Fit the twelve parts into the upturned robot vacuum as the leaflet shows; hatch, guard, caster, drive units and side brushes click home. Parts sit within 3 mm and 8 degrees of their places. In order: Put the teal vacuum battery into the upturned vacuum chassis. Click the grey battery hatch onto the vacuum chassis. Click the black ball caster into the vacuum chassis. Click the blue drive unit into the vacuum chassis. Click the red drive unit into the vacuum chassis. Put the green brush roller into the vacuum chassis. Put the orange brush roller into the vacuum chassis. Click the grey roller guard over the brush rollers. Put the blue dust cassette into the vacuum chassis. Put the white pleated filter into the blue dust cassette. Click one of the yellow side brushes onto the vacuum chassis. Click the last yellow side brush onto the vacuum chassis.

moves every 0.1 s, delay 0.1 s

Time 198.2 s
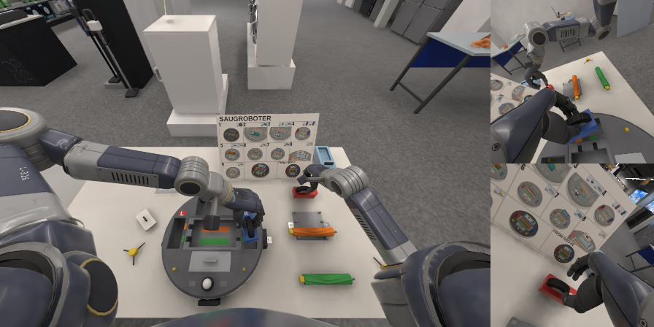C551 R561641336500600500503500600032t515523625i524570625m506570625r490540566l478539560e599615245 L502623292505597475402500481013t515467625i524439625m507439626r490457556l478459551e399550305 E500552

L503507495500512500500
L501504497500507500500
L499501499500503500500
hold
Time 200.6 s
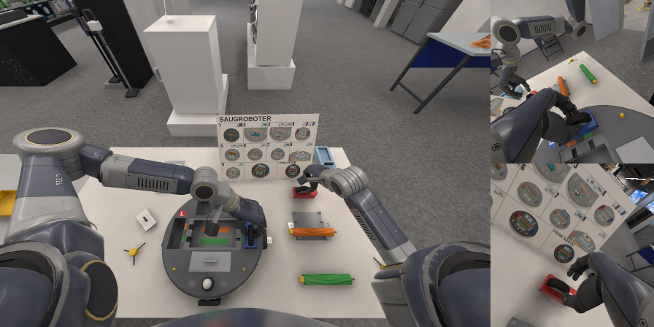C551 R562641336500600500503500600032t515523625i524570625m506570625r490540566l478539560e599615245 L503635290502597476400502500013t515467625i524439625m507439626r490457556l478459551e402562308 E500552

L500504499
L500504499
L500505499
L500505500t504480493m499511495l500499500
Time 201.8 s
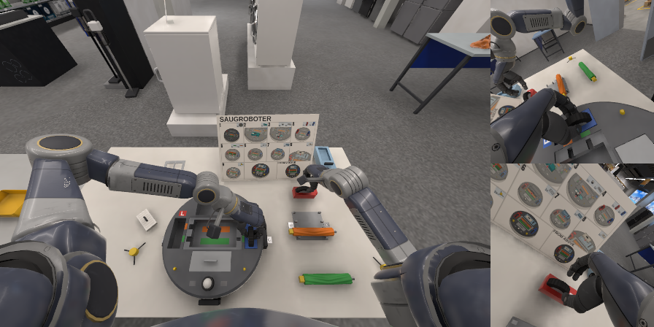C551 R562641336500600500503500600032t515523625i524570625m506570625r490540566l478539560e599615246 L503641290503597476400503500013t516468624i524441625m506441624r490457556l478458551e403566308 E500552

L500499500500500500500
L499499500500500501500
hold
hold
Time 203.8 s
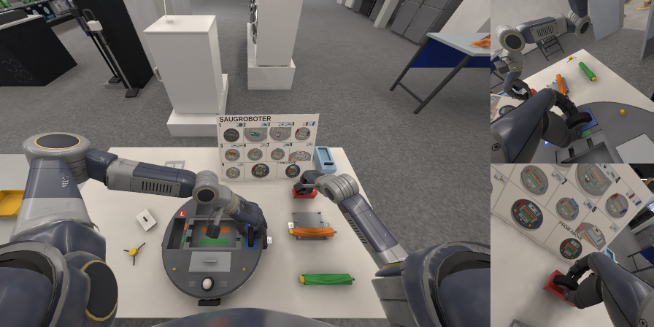C551 R561651337500600500502500600016t515531625i524562626m506562626r490540566l478539560e596617242 L503640290502597476400503500025t516473624i524434625m506434625r490458558l478459552e403565308 E500552

Rt501512496i499496498m500496497r500500498l501500498 Lr500500503l501501504
Rt502521493i499494497m500493496r500500497 Lr500500502
Rt502522492i498492497m499492496l501500497 Lr500500502
Rt502520493i498491497m499491496r500500497l501500497 Lr500500502l500500502
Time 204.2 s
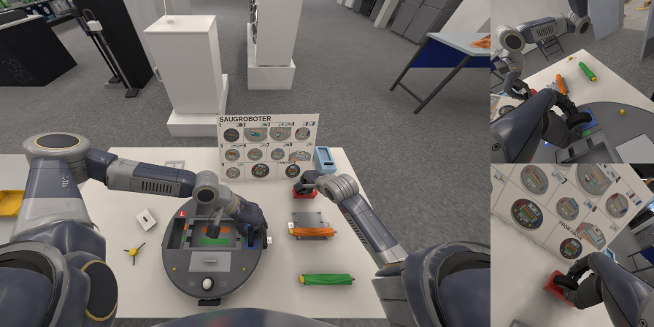C551 R561651337500600500502500600014t515532624i524561625m507561625r490540564l479539558e596617242 L503640290502597476400502500026t515474624i524433625m506433625r490460562l479461558e403565308 E500552

Rr500500497 Lr500500502
Rt502519494l501500498 L499500499r500500502
R499499499r500500497l500500498 L498500498r500500502
hold
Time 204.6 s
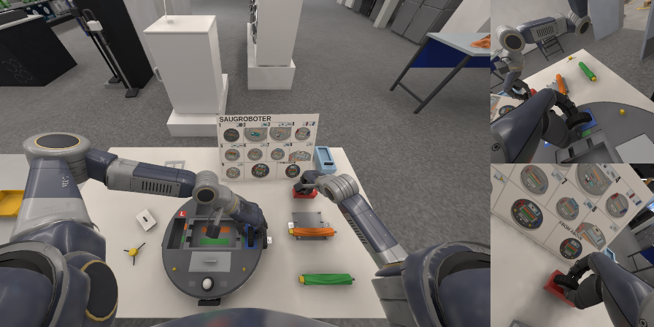C551 R561651337500600500502500600013t515533624i523561625m506561625r490540561l479539555e596617242 L503640290502597476400503500026t515474624i524433625m506433625r490460565l479461560e402565308 E500552

Rr500501497l500500498
hold
hold
R499487499r500501498l500501499 L500489499
R497474498500498500500 L498477500500499500500t500504500i500496500m500496500
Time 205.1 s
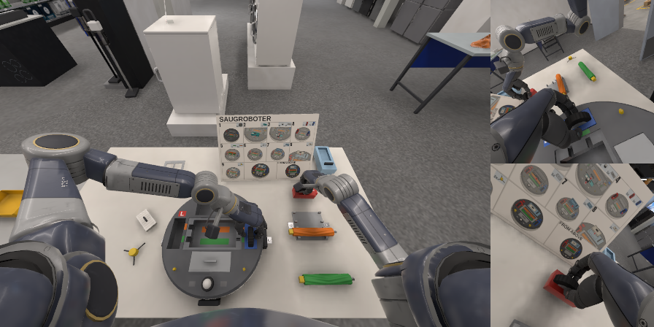C551 R561651337500600500502500600013t515533624i523561625m506561625r490541558l479539553e596617242 L502640289502597476400502500026t515474624i524433625m506433625r490460566l479461560e402565307 E500552

R491462495500492500500 L487472504502495500500t500506500i500493500m500493500
R482456492500487500500t501518493i499490497r499501499l500501499e518484522 L474473508503491501500i500494500
R470460487500485499500e515484525 L462479512503489501500
R461468484500484499500e508488527 L454487516503489501500
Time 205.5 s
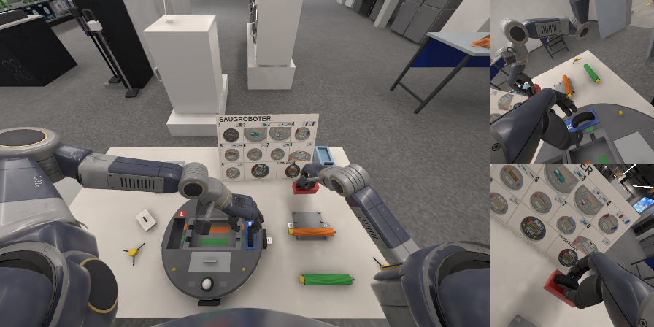C551 R557636335500600500491500600013t515533624i523561625m506561625r490542556l478540552e601612248 L497629292503598479400502493037t515479624i524427625m506427625r490460566l479461560e394557302 E500552

R455476482500483500500e502493528 L450492518503490501500
R453483481500483501500e498495529 L450495518503491501500
R452488480500484500500 L450496518503491501500
R452491480500484500500 L450497518503490501500e482501447
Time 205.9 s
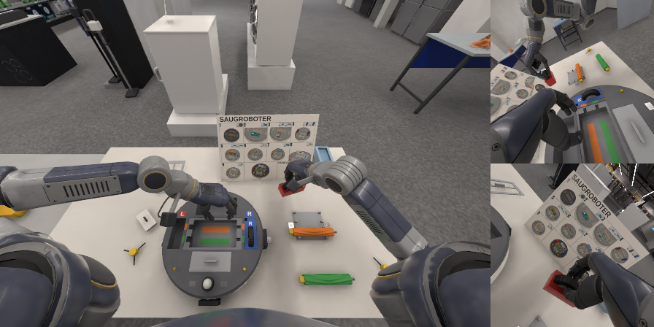C551 R538625328500600500466500594013t515533624i523561625m506561625r490542556l478541551e603609260 L476624300506599484403502477039t515480624i524426625m506426625r490460566l479461560e378553279 E500552

R452493480500484500500 L451497519502490502500e487499454
R452494480499485500500 L451498519502490502500e493501461
R452495480500485501500 L451498519503490502500e495502463
R452495480500484501500 L450499518503490502500e498503468
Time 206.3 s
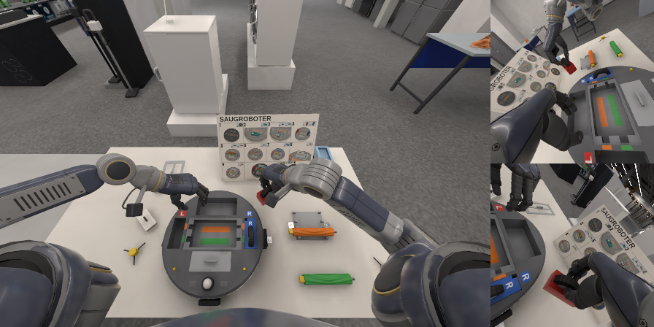C551 R517622320501600500445500583013t515533624i523561625m506561625r490542556l478541551e597608276 L454623309506599489407501462039t515480624i524426625m506426625r490460566l479461560e371554257 E500552

R451495479500484500500 L450499518503490502500e500502475
R451496479500484500500 L451499519503489503500e500502479
R452497480500484501500 L451499518502489503500e500502483
R452497480500484501500 L452499518502489503500e501501489
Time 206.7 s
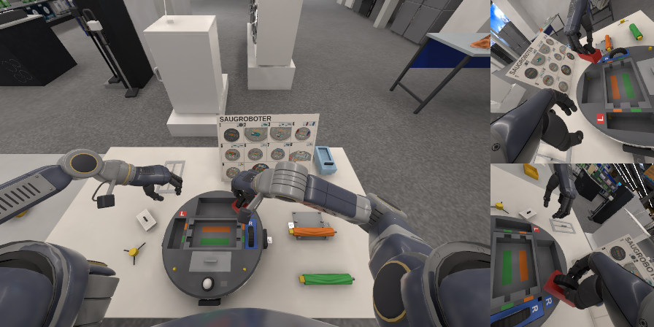C551 R495621311501600500426501568013t515533624i523561625m506561625r490542556l478541551e584605293 L432623319504600495414501448039t515480624i524426625m506426625r490460566l479461560e371555244 E500552

R452498479500485501500 L452500518503489503500e501501494
R452499479500485501500 L454500518503489503500e500504495
R452498480500484501500 L464499514502491502500
R453500480500484501500 L476499509501494502500
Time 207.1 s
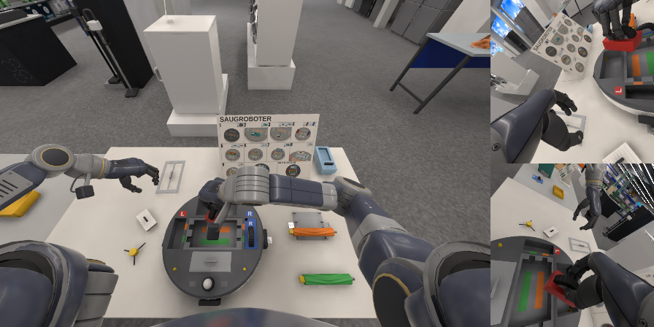C551 R473621303501600500412501548013t515533624i523561625m506561625r490542556l478541551e566602304 L410624327502600499425500434039t515480624i524426625m506426625r490460566l479461560e371557239 E500552

R454502480500483501500 L488499504
R455504480501482501500 L497499501501499501500
R459507482501482501500e465492505 Le500497501
R465510485500483501500e472494503
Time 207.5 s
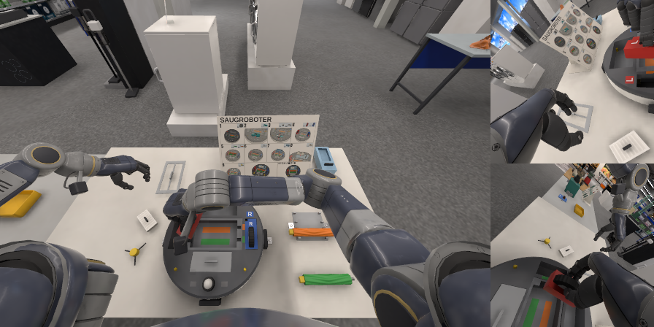C551 R452622294501600500403501523013t515533624i523561625m506561625r490542556l478541551e548598308 L403624330500600500428500430039t515480624i524426625m506426625r490460566l479461560e371558239 E500552

R478511491500487501500e484498500
R490510496500491501500 L502498499
R498507499500495501500
hold
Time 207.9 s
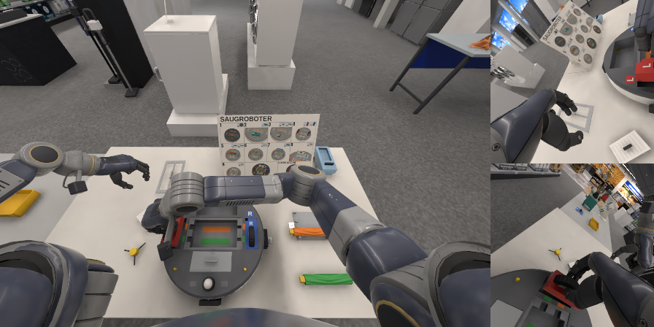C551 R441626290501600500400501503013t515533624i523561625m506561625r490542556l478541551e540595309 L403623330500600500428500430039t515480624i524426625m506426625r490460566l479461560e371556240 E500552

hold
hold
hold
hold
R502499499 L502499499
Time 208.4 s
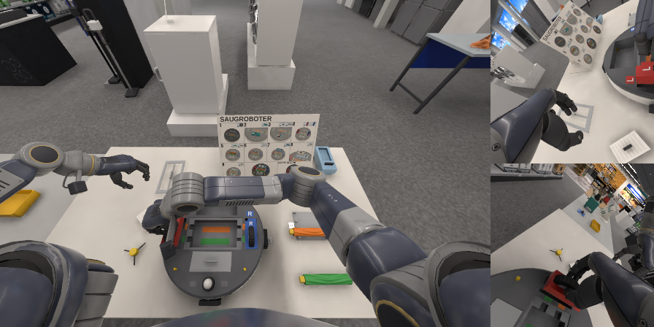C551 R440627290500600500400500502013t515533624i523561625m506561625r490542556l478541551e540596308 L403623330500600500428500430039t515480624i524426625m506426625r490460566l479461560e371556239 E500552

R503499499 L503499499
hold
hold
hold
R501500497502500501500
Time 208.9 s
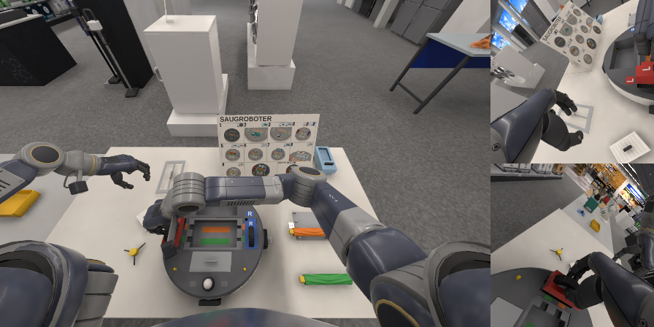C551 R441627290500600500400500502013t515533624i523561625m506561625r490542556l478541551e540596308 L404623330500600500428500430039t515480624i524426625m506426625r490460566l479461560e371556240 E500552

R502501495506499502500
R502502494507498502500
R502503496505499502500
R501504497
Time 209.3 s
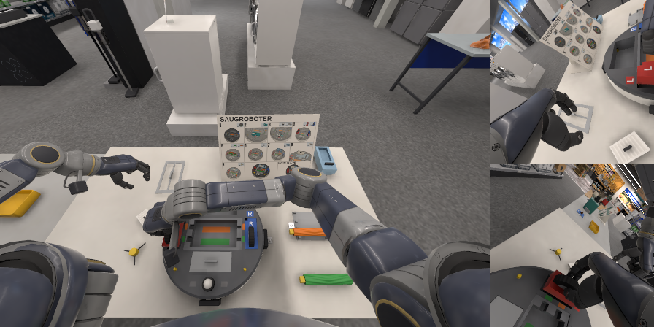C551 R441628289498600507400498500013t515533624i523561625m506561625r490542556l478541551e541597308 L404623330500600500428500430039t515480624i524426625m506426625r490460566l479461560e371556240 E500552

R501505498501500500500
R501505499
R501504499
R501504499499500500500
